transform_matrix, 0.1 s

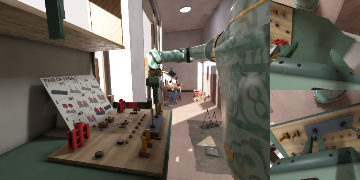R 371 -313 925, 0 0 -100, 4 100 0, 18. L 460 269 1141, 0 0 -100, 0 100 0, 110. Base. Camera 299 397 1078, 24 -96 -13, -97 -24 -5
right matrix: -0.999 0.037 -0.004 0.371 0.037 0.999 0.003 -0.313 0.004 0.003 -1.000 0.925; gripper: 0.018
left matrix: -1.000 -0.001 0.000 0.460 -0.001 1.000 -0.001 0.269 0.000 -0.001 -1.000 1.141; gripper: 0.110
base: 0.000 0.000 0.000

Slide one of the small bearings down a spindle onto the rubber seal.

right matrix: -0.999 0.037 -0.002 0.371 0.037 0.999 0.003 -0.313 0.002 0.003 -1.000 0.900; gripper: 0.015
left matrix: -1.000 -0.001 0.000 0.460 -0.001 1.000 0.000 0.268 0.000 0.000 -1.000 1.141
